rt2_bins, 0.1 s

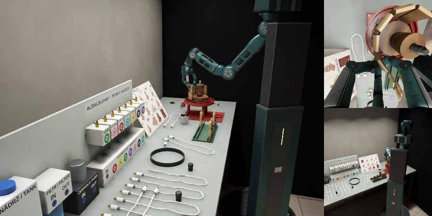R 379 385 231, -3 -11 -99, -83 -55 8, 6, tips 0 -7 147, 17 10 152, -6 4 150. Base. Camera -1422 967 637, 94 -20 -29, -21 -98 -1

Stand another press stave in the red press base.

0 128 128 127 128 128 128 251 128 128 128 128 128 128 128 128 128 128 128 128
